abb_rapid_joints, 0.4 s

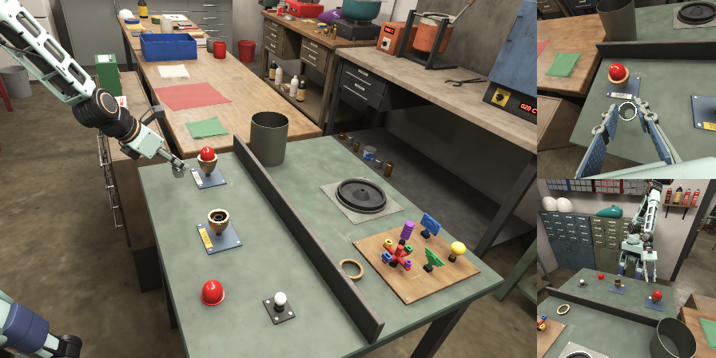R joints -62 28 -27 126 142 15 46, 477 347 108, 52 39 -76, 60 -80 -1, 36. Torso joints 408. Base. Camera 528 -473 635, 21 79 -58, 98 -20 8
MoveAbsJ [-61.8,28.4,-27.3,125.6,142.1,15.4,46.0], vmax, fine, tool0;
g_MoveTo 36.1;
Set_torso [408.0];
Set_base [0.0,0.0,0.0];

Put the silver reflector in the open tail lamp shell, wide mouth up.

MoveAbsJ [-56.0,24.6,-30.1,127.3,140.7,12.7,47.8], vmax, fine, tool0;
g_MoveTo 32.4;
Set_base [0.1,0.0,0.0];
